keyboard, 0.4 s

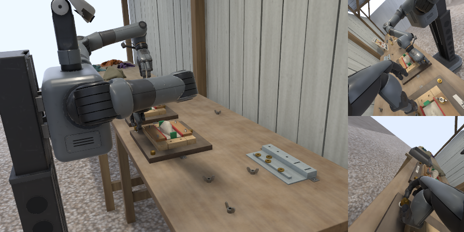R -204 505 1331, -8 100 3, -38 -6 92, 7, tips 18 29 108, 25 60 108, 6 45 64, -14 42 56. L -173 300 1561, 0 100 0, -36 0 93, 71, tips 16 -3 123, 27 -90 125, 6 -90 125, -13 -40 66. Base. Camera 542, -2 32 95, 100 6 0

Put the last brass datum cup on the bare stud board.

R> f4 x7
